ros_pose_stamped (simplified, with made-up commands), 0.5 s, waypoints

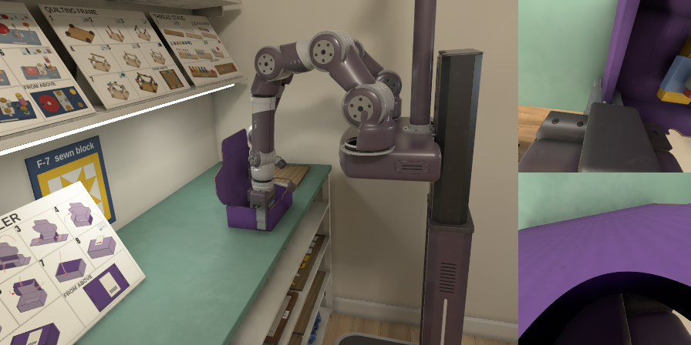R 437 -9 53, 0 -1 -100, 1 -100 1, 40. L 385 128 23, 7 0 -100, 0 -100 0, 13. Base. Camera -45 1172 561, 36 -88 -31, -93 -36 -8
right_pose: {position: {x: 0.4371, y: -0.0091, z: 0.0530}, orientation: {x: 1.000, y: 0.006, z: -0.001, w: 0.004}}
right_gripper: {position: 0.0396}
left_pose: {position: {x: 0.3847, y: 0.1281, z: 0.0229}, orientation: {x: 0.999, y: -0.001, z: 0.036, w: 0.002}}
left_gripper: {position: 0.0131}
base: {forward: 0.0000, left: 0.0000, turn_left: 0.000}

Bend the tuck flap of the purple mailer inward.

right_pose: {position: {x: 0.4359, y: -0.0105, z: 0.0692}, orientation: {x: 1.000, y: 0.006, z: -0.002, w: 0.004}}
right_gripper: {position: 0.0461}
left_pose: {position: {x: 0.3850, y: 0.1284, z: 0.0221}, orientation: {x: 0.999, y: -0.001, z: 0.036, w: 0.001}}
left_gripper: {position: 0.0004}
